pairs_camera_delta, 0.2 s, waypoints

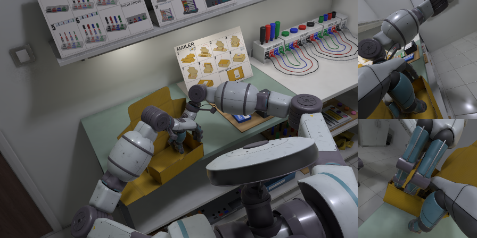R 33 114 1503, 11 75 65, -82 44 -37, 72, tips 21 12 153, 29 104 155, 6 104 155. L 46 108 1385, 16 73 66, -74 53 -41, 73, tips 22 -12 154, 30 -106 154, 6 -104 154. Base. Camera 1879, -11 -76 -64

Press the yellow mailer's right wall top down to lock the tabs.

R: position x=+1 y=+5 z=+6 rotation rx=+0.2 ry=+0.4 rz=-0.9 grip=+1 thumb thumb_x=+0 thumb_y=+1 thumb_z=+0 index index_x=+1 index_y=+2 index_z=+0 middle middle_x=+0 middle_y=+2 middle_z=+0 | L: position x=+0 y=+20 z=+17 rotation rx=-2.0 ry=-1.2 rz=+2.1 grip=-3 thumb thumb_x=+0 thumb_y=+0 thumb_z=+0 index index_x=+0 index_y=+7 index_z=+1 middle middle_x=+0 middle_y=+0 middle_z=+1
